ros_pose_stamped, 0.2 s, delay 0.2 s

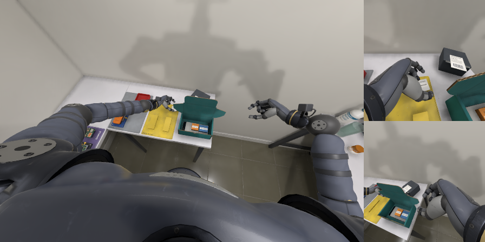R 471 -239 289, -2 71 -71, 100 3 0, 18, tips 15 24 124, 16 70 125, 6 44 75, -10 40 66, -22 39 60. L 577 177 65, 9 -70 -71, -99 -13 0, 40, tips 15 -9 124, 15 -84 125, 6 -44 74, -10 -40 66, -22 -39 59. Base. Head 12 62. Camera 112 14 768, 45 10 -89, 21 -98 0
right_pose: {position: {x: 0.4711, y: -0.2389, z: 0.2891}, orientation: {x: -0.642, y: -0.664, z: -0.268, w: 0.274}}
right_gripper: {position: 0.0177}
right_thumb: {thumb_x: 0.0151, thumb_y: 0.0240, thumb_z: 0.1240}
right_index: {index_x: 0.0157, index_y: 0.0698, index_z: 0.1249}
right_middle: {middle_x: 0.0061, middle_y: 0.0437, middle_z: 0.0746}
right_ring: {ring_x: -0.0101, ring_y: 0.0401, ring_z: 0.0656}
right_little: {little_x: -0.0215, little_y: 0.0392, little_z: 0.0600}
left_pose: {position: {x: 0.5767, y: 0.1769, z: 0.0652}, orientation: {x: 0.696, y: -0.609, z: 0.286, w: 0.251}}
left_gripper: {position: 0.0396}
left_thumb: {thumb_x: 0.0146, thumb_y: -0.0095, thumb_z: 0.1244}
left_index: {index_x: 0.0151, index_y: -0.0841, index_z: 0.1254}
left_middle: {middle_x: 0.0064, middle_y: -0.0439, middle_z: 0.0739}
left_ring: {ring_x: -0.0098, ring_y: -0.0405, ring_z: 0.0655}
left_little: {little_x: -0.0216, little_y: -0.0394, little_z: 0.0591}
base: {forward: 0.0000, left: 0.0000, turn_left: 0.000}
head: {pan: 0.214, tilt: 1.089}

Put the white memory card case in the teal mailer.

right_pose: {position: {x: 0.4715, y: -0.2390, z: 0.2889}, orientation: {x: -0.642, y: -0.664, z: -0.268, w: 0.274}}
right_gripper: {position: 0.0175}
right_thumb: {thumb_x: 0.0152, thumb_y: 0.0237, thumb_z: 0.1240}
right_index: {index_x: 0.0155, index_y: 0.0699, index_z: 0.1249}
right_middle: {middle_x: 0.0060, middle_y: 0.0438, middle_z: 0.0741}
right_ring: {ring_x: -0.0101, ring_y: 0.0402, ring_z: 0.0654}
right_little: {little_x: -0.0208, little_y: 0.0393, little_z: 0.0596}
left_pose: {position: {x: 0.5844, y: 0.1772, z: 0.0245}, orientation: {x: 0.696, y: -0.609, z: 0.286, w: 0.251}}
left_gripper: {position: 0.0413}
left_thumb: {thumb_x: 0.0155, thumb_y: -0.0085, thumb_z: 0.1244}
left_index: {index_x: 0.0151, index_y: -0.0857, index_z: 0.1254}
left_middle: {middle_x: 0.0064, middle_y: -0.0439, middle_z: 0.0740}
left_ring: {ring_x: -0.0099, ring_y: -0.0403, ring_z: 0.0652}
left_little: {little_x: -0.0213, little_y: -0.0394, little_z: 0.0585}
